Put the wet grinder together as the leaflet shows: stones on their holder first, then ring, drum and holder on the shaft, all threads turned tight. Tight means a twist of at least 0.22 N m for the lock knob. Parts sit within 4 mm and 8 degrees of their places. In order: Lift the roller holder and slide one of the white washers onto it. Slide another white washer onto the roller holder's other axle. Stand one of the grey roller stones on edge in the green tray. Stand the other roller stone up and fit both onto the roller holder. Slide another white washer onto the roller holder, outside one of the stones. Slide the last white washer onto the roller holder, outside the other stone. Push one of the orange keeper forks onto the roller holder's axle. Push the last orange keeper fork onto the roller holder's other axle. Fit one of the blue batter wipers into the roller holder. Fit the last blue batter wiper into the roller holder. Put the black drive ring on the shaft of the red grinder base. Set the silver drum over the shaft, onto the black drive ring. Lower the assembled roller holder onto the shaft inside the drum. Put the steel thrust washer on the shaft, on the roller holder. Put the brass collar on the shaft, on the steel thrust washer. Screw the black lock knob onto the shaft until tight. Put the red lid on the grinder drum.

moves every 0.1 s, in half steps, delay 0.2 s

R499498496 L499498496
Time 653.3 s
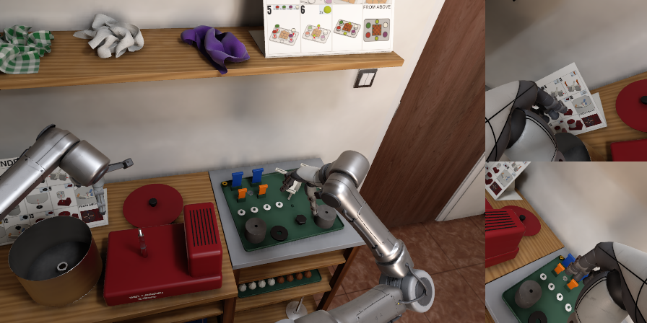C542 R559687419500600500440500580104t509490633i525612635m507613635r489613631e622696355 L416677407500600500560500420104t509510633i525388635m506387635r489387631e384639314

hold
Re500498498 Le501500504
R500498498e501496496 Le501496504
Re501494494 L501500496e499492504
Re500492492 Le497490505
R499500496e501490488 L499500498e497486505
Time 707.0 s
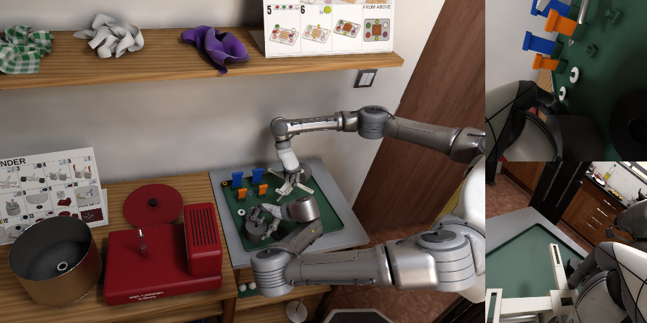C542 R570747497505600501539499408018t515528633i516577635m507548568r489546560e635670500 L536761445451582469554501416071t511493634i526406635m507405635r489456564e537693363

R494496484500498500500t506540483 Lt505450488
R497496487t506540483 Lt505450488r500499498
R500496492t506540483 Lt505450488
Rt506540483 Lt505450488r500498499
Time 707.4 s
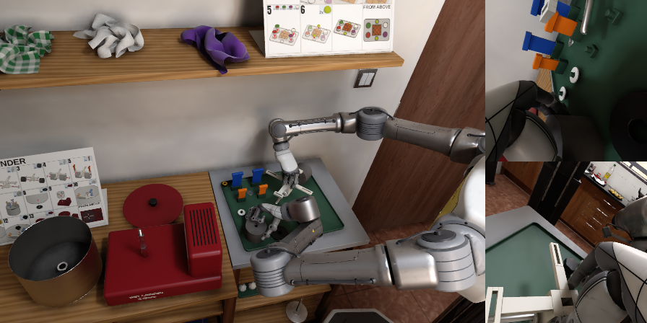C542 R569747495505600501540499408018t515528633i516577635m507548568r489546560e633671499 L536761445451582470554501416071t511493634i526406635m507405635r489455561e537693363

Rt506540483 Lt505450488
Rt506540483 Lt505450488
Rt506540483 Lt505450488
R506498501500502500500t506540483 Lt505450488
R507498504500504500500t506540483 Lt505450488
R508498508500504502500t506540483 Lt505450488
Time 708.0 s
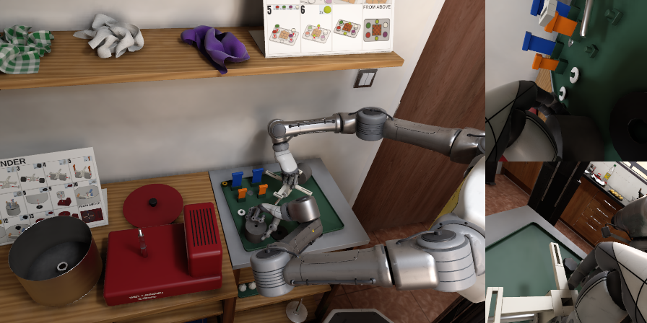C542 R568747495505600501539499408018t515528633i516577635m507548568r489546560e633671499 L536761445451582470554501416071t511493634i526406635m507405635r489453560e537693363

R510498511500504502500t506540483 Lt505450488
R513498514500504500500t506540483 Lt505450488
R513498514t506540483 Lt505450488
R512498511t506540483 Lt505450488
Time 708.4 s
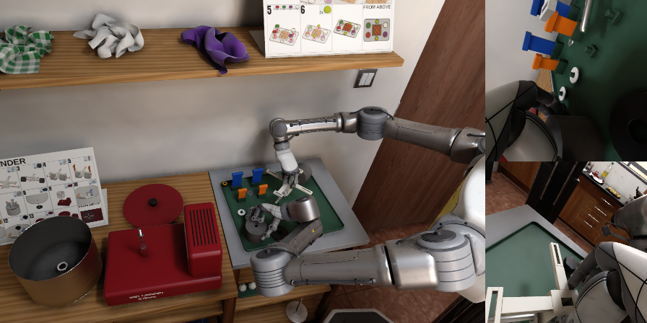C542 R570747497504600501537499407018t515528633i516577635m507548568r489546560e635671500 L536761445451582470554501416071t511493634i526406635m507405635r489453560e537693363

R511496507t506540483 Lt505450488
Rt505540483 Lt505450488
Rt505540483 Lt505450488
Rt505540483 Lt505450488
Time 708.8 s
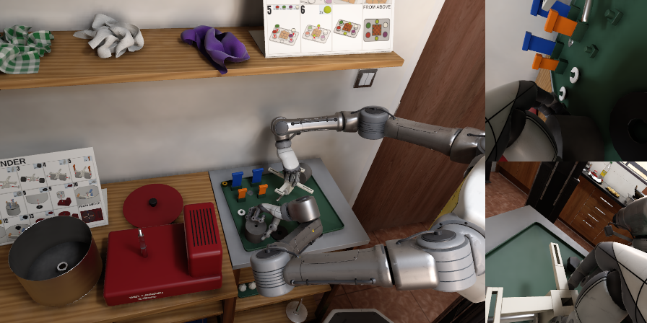C542 R571747499505600501536499407018t515528633i516577635m507548568r489546560e636671502 L536761445451582469554501416071t511493634i526406635m507405635r489453560e537693363

Rt505540483 Lt505450488
Rt505540483 L502496500t505450488
R507496504t505540483 L504490501500500498500t505450488
R513496514t505540483 L503478503503498495500t505450488i497527496
R522496526t505540483 L510460509509496488500t505450488e489480495
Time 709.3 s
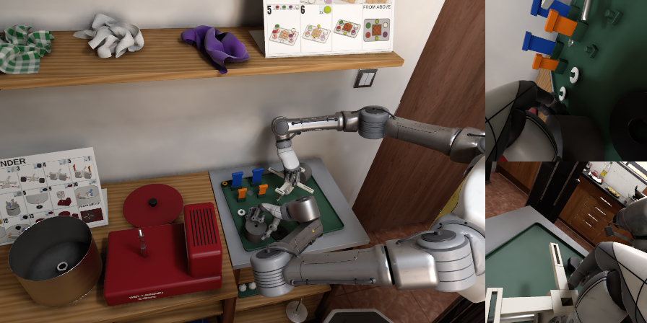C542 R571747499505600501536499407018t515528633i516577635m507548568r489546560e636671502 L536761445452582470554500416071t511493634i527406635m507405635r489453560e537693363

R530496535500500498500t505540483 L518444517518494480500t505450488
R535496540t505540483e505494505 L527438530526490472500t505450488
R532496537t505540483 L535446540534488465500t505450488
R526496529t505540483 L540456547537488462500t505450488m500524496
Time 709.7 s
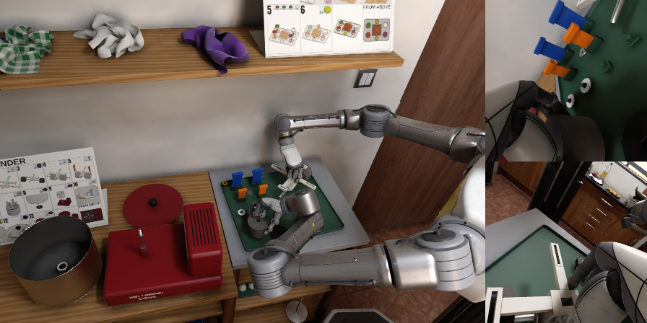C542 R576748507506600501536499407018t515528633i516577635m507548568r489546560e639670505 L540753449466592478558502419071t511493634i526406635m507405635r489453560e535690360

R519496521t505540483 L541468550539488460500t505450488e507518487
R515494514t505540483 L540476554540488458500t505450488e513526489
R512492509498500501500t505540483 L540484554540488458500t505450488m499524495e519538488
R511490507495500505500t504540483 L539492557541488459500t505450488e527548490
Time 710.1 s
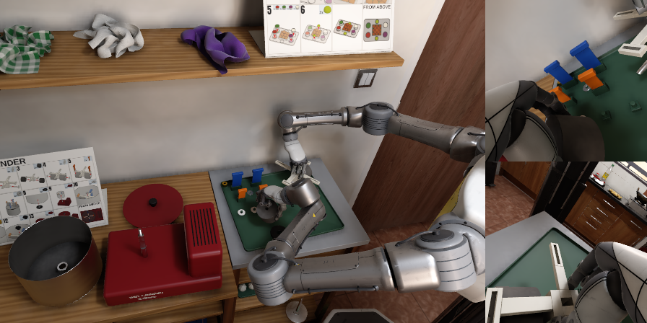C542 R580747512505600500536498407018t515528633i516577635m507548568r489546560e642670507 L550746463500600507567505426071t511493634i526406635m507405636r489453560e537694357

R512488509492500508500t504539483 L537498559541488461500t505450488e534556494
R514486510490500508500t504539483 L533504558540486458500t505450488e543562494
R514488510488500507500t504539483 L530510553539486460500t505450488e550568496
R511490507492500506500t504540483 L525514548540486463500t505450488e557570494
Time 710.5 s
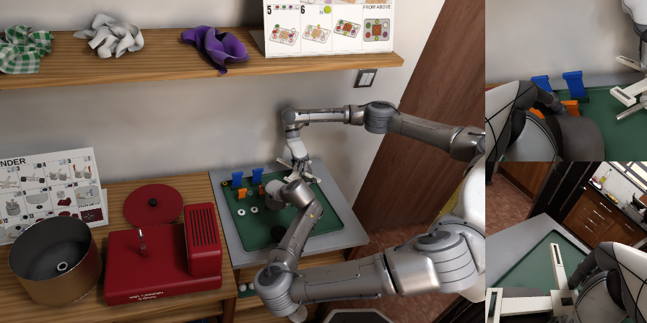C542 R581745513500600493537494407018t515528633i516577635m507548568r489546560e645670509 L558747477528589535576503435071t511493634i526406635m507405636r489453560e544705355

R513494516495502503500t504540483 L518518542538486466500t505450488e562570493
Rt504540483 L516516535527488476500t505450488e553556495
Rt504540483 L511510521519492484500t505450488e538538495
Rt504540483 L507504514510496492500t505450488e520518495
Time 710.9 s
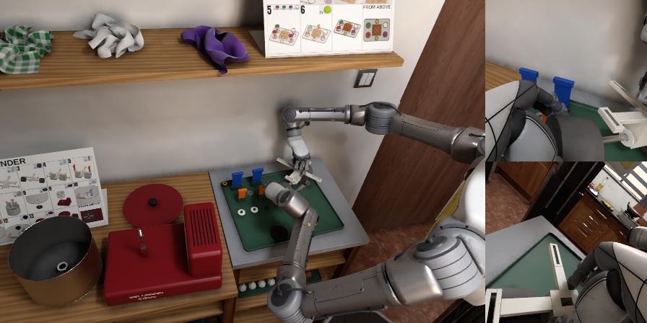C542 R581745512498599490538491408018t515528633i516577635m507548568r489546560e644670508 L561749483541572556581500441071t511493634i526406635m507405636r489453560e555719353

Rt504540483 Lt505450488e507506498
Rt504540483 Lt505450488
Rt504540483 Lt505450488
Rt504540483 Lt505450488
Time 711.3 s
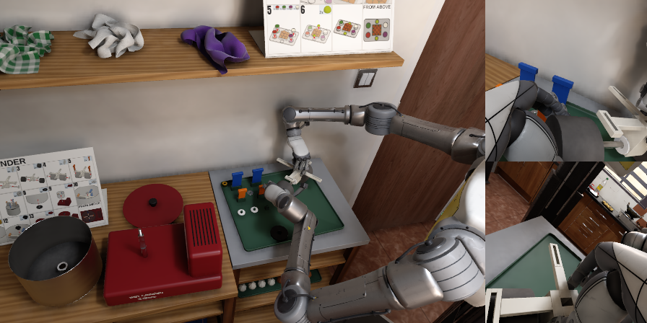C542 R581745512499599490538491408019t515528633i516577635m507548568r489546560e644671508 L561750484542568560582500443071t511493634i525407635m506405635r489453560e558721353

Rt504540483 L507496506t505450488
Rt504540483 L506494501500500502500t505450488
Rt504540483 L506494501t505450488
Rt504540483i507457480 L506494501500500502500t505450488
Rt504540483 L508494508t505450488
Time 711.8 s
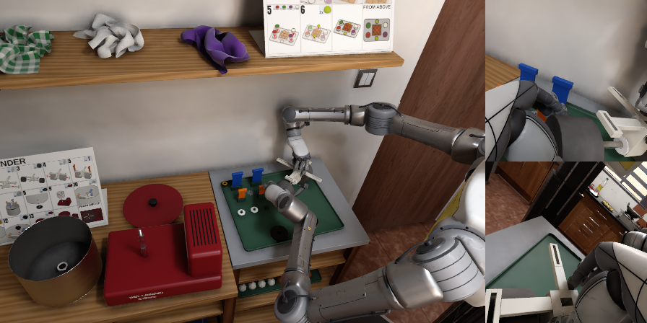C542 R581745512498599490538491408019t515528633i516577635m507548568r489546560e644671508 L562749484542568560582500443071t511493634i526407635m506405635r489453560e558721352

Rt504540483 L511498513500500502500t505450488
Rt504540483 L513498516t505450488
Rt504540483 L509498513t505450488
Rt504540483 L508498510t505450488
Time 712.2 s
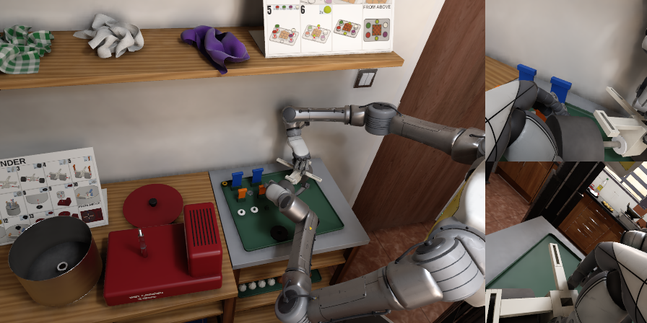C542 R581744512498599490538491408019t515528633i517577635m507548568r489546560e644671508 L563749485541568560582501443071t511493634i526407635m506405635r489453560e559722353

Rt504540483 Lt505450488
Rt504540483 Lt505450488
Rt504540483 Lt505450488
Rt504540483 Lt505450488
Rt504540483 Lt505450488
Rt504540483 L504498507t505450488
Rt503540483 L505498512t505450488
Rt503540483 L505498512t505450488
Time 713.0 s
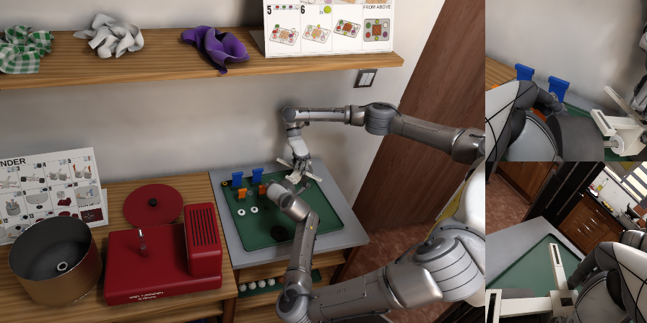C542 R581744512498599490538491408019t515528633i517576635m507548568r489546560e644671508 L563749485541568560582501443071t511493634i526407635m506405635r489453560e559722354

Rt503540483 Lt505450488
Rt503540483 Lt505450488
Rt503540483 L504498507t505450488
Rt503540483 Lt504450488
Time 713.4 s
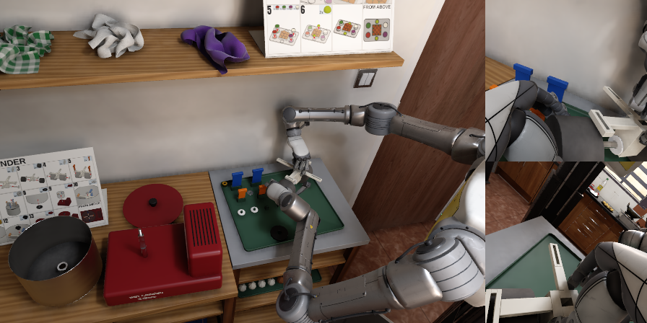C542 R581745512498599490538491408019t515528633i517576635m507548568r489546560e644671508 L564749486541568560582501443071t511493634i526407635m506405635r489453560e559722355

Rt503540483 L506498510t504450488
Rt503540483 L511500515t504450488
Rt503540483 L518502525498498501500t504450488
Rt503540483 L529504538t504450488e511504532
Rt503540483 L533504548t504450488
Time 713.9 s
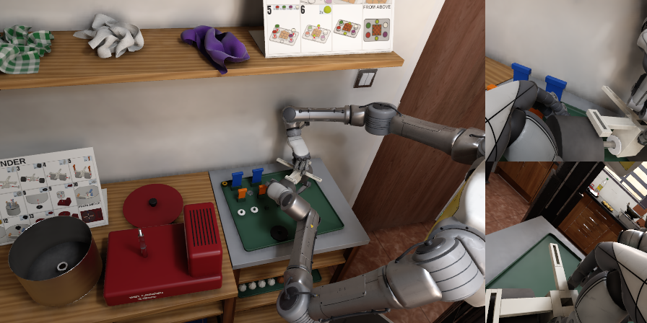C542 R581745512498599490538491408019t515528633i516576635m507548568r489546560e644671508 L565750488541569560582501443071t511493634i526407635m506405635r489453560e561723357

R513500522t503540483 L533506548498500501500t504450488
R511502521502504499500t503540483 L527508540498498500500t504450488
R510504517505504497500t503540483 L520510528503498497500t504450488
R507506512507504496500t503540483 L511512515505500495500t504450488
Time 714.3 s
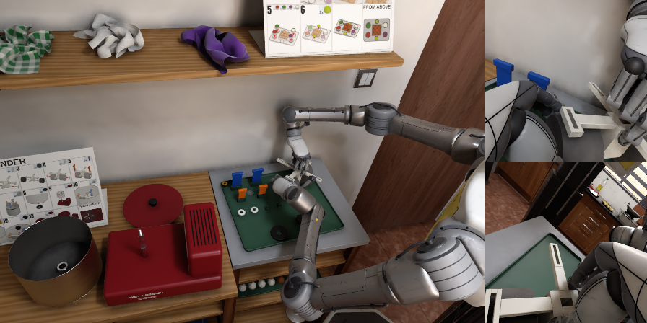C542 R581745512499600491538492408019t515528633i517577635m507548568r489546560e644671508 L572752497541569560583500444071t511493634i526407635m506405635r489453560e565725366

R504506507510502494500t503540483 L503514505508500494500t504450488
R500506500510502492500t503540483 L499512498510500494500t504450488
R496506493510500492500t503540483 L498512491510500494500t504450488
R497502487510500494500t502540483 L499510489510500494500t502471497i498515499m500513498
